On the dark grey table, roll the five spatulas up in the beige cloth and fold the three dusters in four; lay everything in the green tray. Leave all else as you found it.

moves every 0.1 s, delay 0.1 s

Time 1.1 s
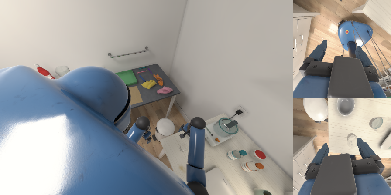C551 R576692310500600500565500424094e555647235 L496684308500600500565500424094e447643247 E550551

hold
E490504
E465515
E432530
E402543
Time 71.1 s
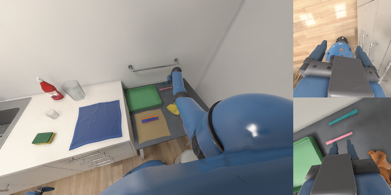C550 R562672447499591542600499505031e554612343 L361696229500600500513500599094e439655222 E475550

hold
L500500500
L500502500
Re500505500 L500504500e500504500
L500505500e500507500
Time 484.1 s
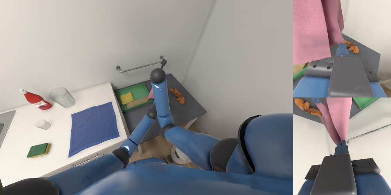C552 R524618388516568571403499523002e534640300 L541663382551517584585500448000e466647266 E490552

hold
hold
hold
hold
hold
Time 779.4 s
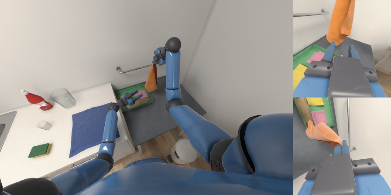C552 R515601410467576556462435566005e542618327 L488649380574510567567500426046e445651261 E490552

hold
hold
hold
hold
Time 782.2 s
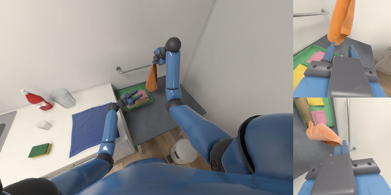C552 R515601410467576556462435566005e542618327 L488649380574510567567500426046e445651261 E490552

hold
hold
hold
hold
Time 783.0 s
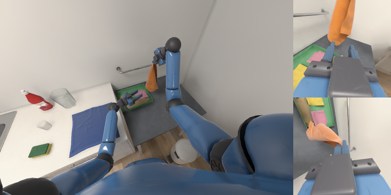C552 R515601410467576556462435566005e542618327 L488649380574510567567500426046e445651261 E490552

hold
hold
hold
hold
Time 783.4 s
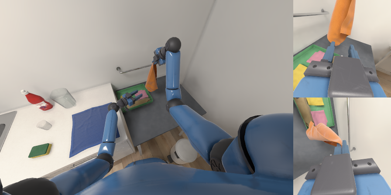C552 R515601410467576556463435566005e542618327 L488649380574510567567500426046e445651261 E490552

hold
hold
hold
hold
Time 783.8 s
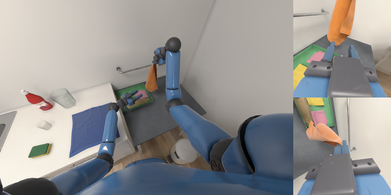C552 R515601410467576556462435566005e542618327 L488649380574510567567500426046e445651261 E490552

hold
hold
hold
hold
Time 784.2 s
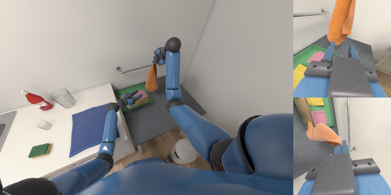C552 R515601410467576556462435566005e542618327 L488649380574510567567500426046e445651261 E490552

hold
hold
hold
hold
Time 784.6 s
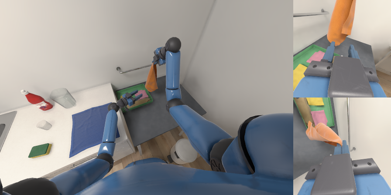C552 R515601410467576556462435566005e542618327 L488649380574510567567500426046e445651261 E490552

hold
hold
hold
hold
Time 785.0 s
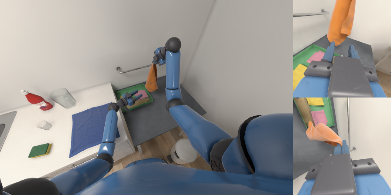C552 R515601410467576556462435566005e542618327 L488649380574510567567500426046e445651261 E490552

hold
hold
hold
hold
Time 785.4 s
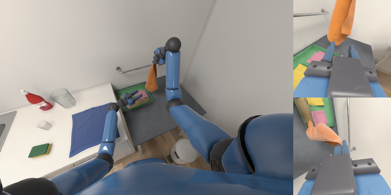C552 R515601410467576556462435566005e542618327 L488649380574510567567500426046e445651261 E490552

hold
hold
hold
hold
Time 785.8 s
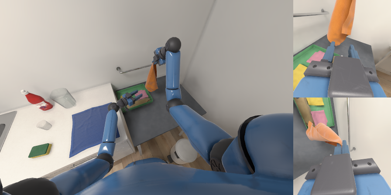C552 R515601410467576556462435566005e542618327 L488649380574510567567500426046e445651261 E490552

hold
hold
hold
hold
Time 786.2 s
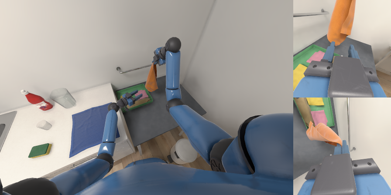C552 R515601410467576556462435566005e542618327 L488649380574510567567500426046e445651261 E490552

hold
hold
hold
hold
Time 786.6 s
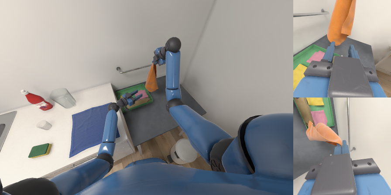C552 R515601410467576556462435566005e542618327 L488649380574510567567500426046e445651261 E490552

hold
hold
hold
hold
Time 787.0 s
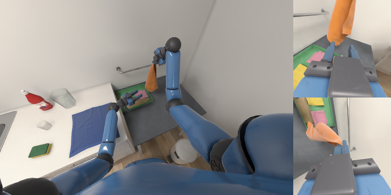C552 R515601410467576556462435566005e542618327 L488649380574510567567500426046e445651261 E490552

hold
hold
hold
hold
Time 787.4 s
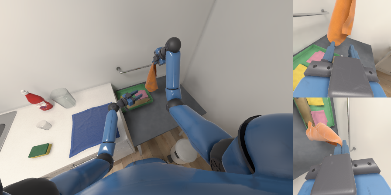C552 R515601410467576556462435566005e542618327 L488649380574510567567500426046e445651261 E490552

hold
hold
hold
hold
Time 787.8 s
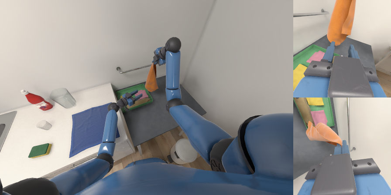C552 R515601410467576556462435566005e542618327 L488649380574510567567500426046e445651261 E490552

hold
hold
hold
hold
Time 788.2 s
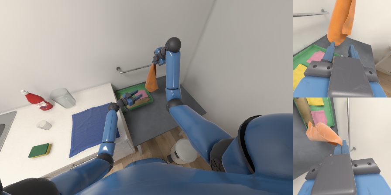C552 R515601410467576556462435566005e542618327 L488649380574510567567500426046e445651261 E490552

hold
hold
hold
hold
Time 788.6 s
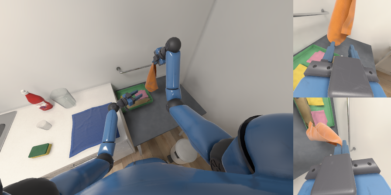C552 R515601410467576556462435566005e542618327 L488649380574510567567500426046e445651261 E490552

hold
hold
hold
hold
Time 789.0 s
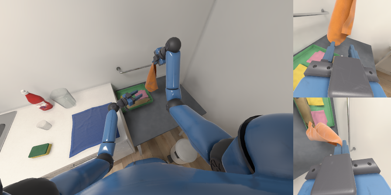C552 R515601410467576556462435566005e542618327 L488649380574510567567500426046e445651261 E490552

hold
hold
hold
hold
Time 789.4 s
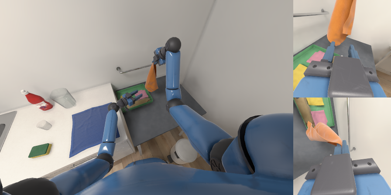C552 R515601410467576556463435566005e542618327 L488649380574510567567500426046e445651261 E490552

hold
hold
hold
hold
hold
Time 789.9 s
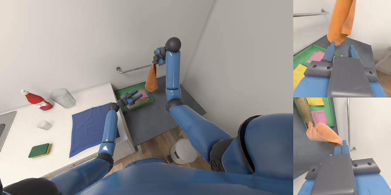C552 R515601410467576556462435566005e542618327 L488649380574510567567500426046e445651261 E490552

hold
hold
hold
hold
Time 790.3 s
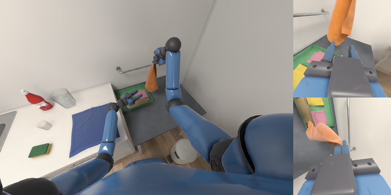C552 R515601410467576556462435566005e542618327 L488649380574510567567500426046e445651261 E490552

hold
hold
hold
hold
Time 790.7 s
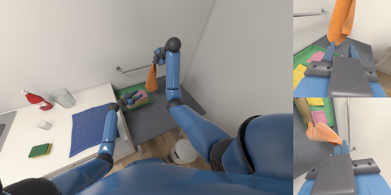C552 R515601410467576556462435566005e542618327 L488649380574510567567500426046e445651261 E490552

hold
hold
hold
hold
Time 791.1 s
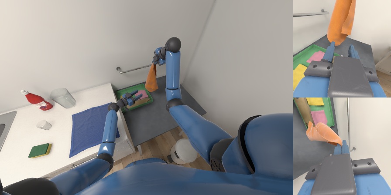C552 R515601410467576556462435566005e542618327 L488649380574510567567500426046e445651261 E490552

hold
hold
hold
hold
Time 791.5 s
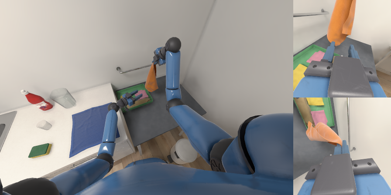C552 R515601410467576556462435566005e542618327 L488649380574510567567500426046e445651261 E490552

hold
hold
hold
hold
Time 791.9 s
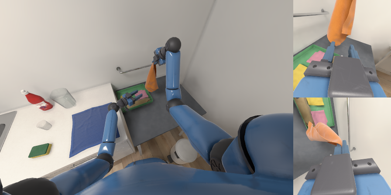C552 R515601410467576556462435566005e542618327 L488649380574510567567500426046e445651261 E490552

hold
hold
hold
hold
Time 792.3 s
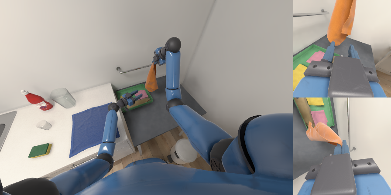C552 R515601410467576556462435566005e542618327 L488649380574510567567500426046e445651261 E490552

hold
hold
hold
hold
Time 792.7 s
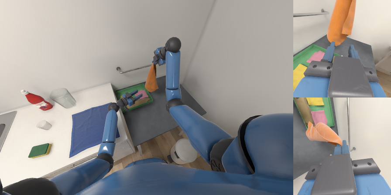C552 R515601410467576556462435566005e542618327 L488649380574510567567500426046e445651261 E490552

hold
hold
hold
hold
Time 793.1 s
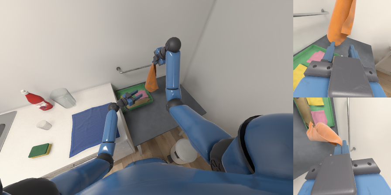C552 R515601410467576556462435566005e542618327 L488649380574510567567500426046e445651261 E490552

hold
hold
hold
hold
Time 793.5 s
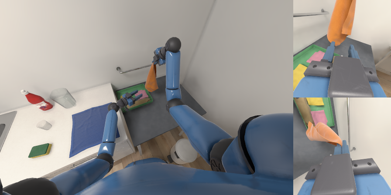C552 R515601410467576556462435566005e542618327 L488649380574510567567500426046e445651261 E490552

hold
hold
hold
hold
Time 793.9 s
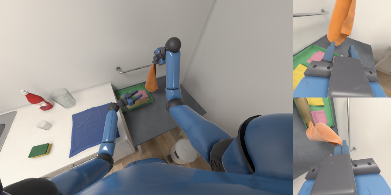C552 R515601410467576556462435566005e542618327 L488649380574510567567500426046e445651261 E490552

hold
hold
hold
hold
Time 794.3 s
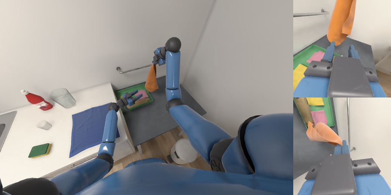C552 R515601410467576556462435566005e542618327 L488649380574510567567500426046e445651261 E490552

hold
hold
hold
hold
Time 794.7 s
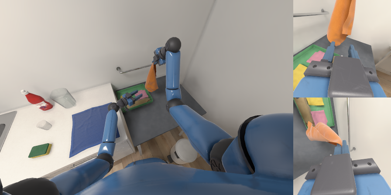C552 R515601410467576556462435566005e542618327 L488649380574510567567500426046e445651261 E490552

hold
hold
hold
hold
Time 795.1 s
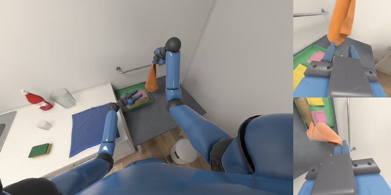C552 R515601410467576556462435566005e542618327 L488649380574510567567500426046e445651261 E490552

hold
hold
hold
hold
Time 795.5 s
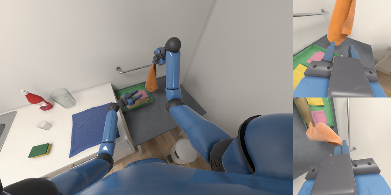C552 R515601410467576556463435566005e542618327 L488649380574510567567500426046e445651261 E490552

hold
hold
hold
hold
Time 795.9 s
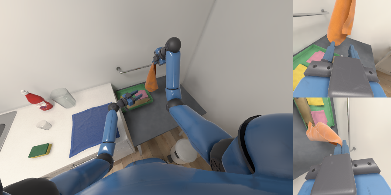C552 R515601410467576556462435566005e542618327 L488649380574510567567500426046e445651261 E490552

hold
hold
hold
hold
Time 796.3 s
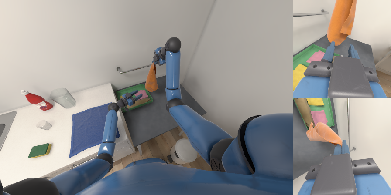C552 R515601410467576556462435566005e542618327 L488649380574510567567500426046e445651261 E490552

hold
hold
hold
hold
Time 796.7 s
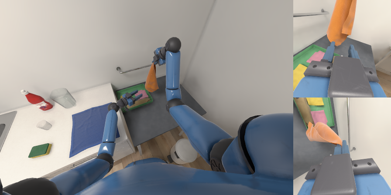C552 R515601410467576556463435566005e542618327 L488649380574510567567500426046e445651261 E490552

hold
hold
hold
hold
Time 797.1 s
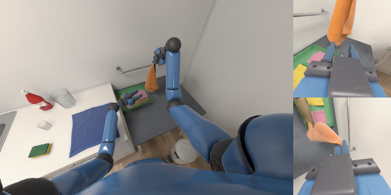C552 R515601410467576556463435566005e542618327 L488649380574510567567500426046e445651261 E490552

hold
hold
hold
hold
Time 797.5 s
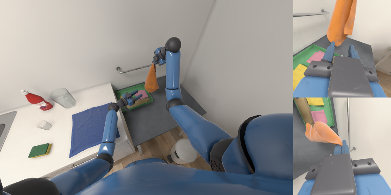C552 R515601410467576556462435566005e542618327 L488649380574510567567500426046e445651261 E490552

hold
L503498503500503501495
L505497506499506502500
L506496510499509502500
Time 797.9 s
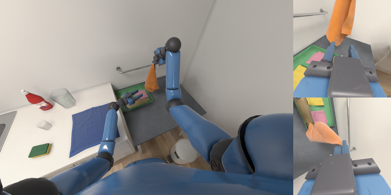C552 R515601410467576556463435566005e542618327 L489649381576511565565500424046e445651263 E490552

L508495512499512503500
L509494513498513503497
L509494513498513503500
L509494513499513503500
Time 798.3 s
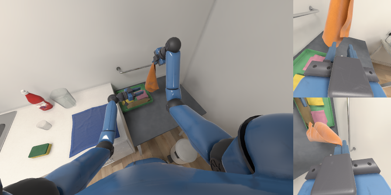C552 R515601410467576556462435566005e542618327 L492647386585516550550500414038e445646275 E490552

L509494513499513504500
L509494513498513504500
L509494512498512503500
L512498508499509502500
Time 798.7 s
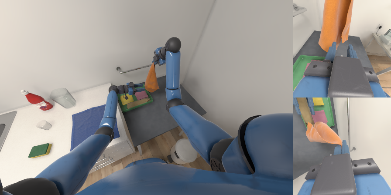C552 R515601410467576556462435566005e542618327 L496644392593521531532501405038e444635292 E490552

L516502504499505502500
L519504502499504502500
L518504502500504501500
L514503502500503501500
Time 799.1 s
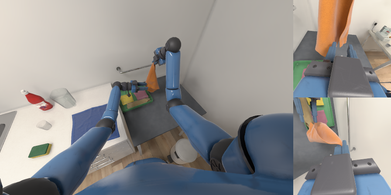C552 R515601410467576556462435566005e542618327 L503645394595523523523500403038e446628300 E490552

L509503501500502501500
L505502501
hold
L500499499
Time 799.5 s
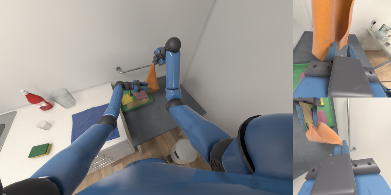C552 R515601410467576556462435566005e542618327 L507647395595524520521500402038e448624303 E490552

hold
hold
hold
hold
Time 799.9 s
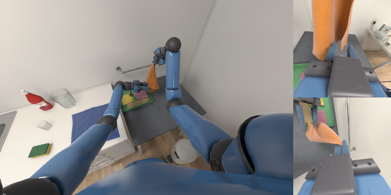C552 R515601410467576556463435566005e542618327 L507646395595524520521500402038e448625303 E490552

hold
hold
hold
L500499500
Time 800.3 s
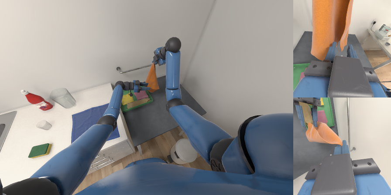C552 R515601410467576556462435566005e542618327 L507646395595524520521500402038e448625303 E490552

hold
hold
hold
hold
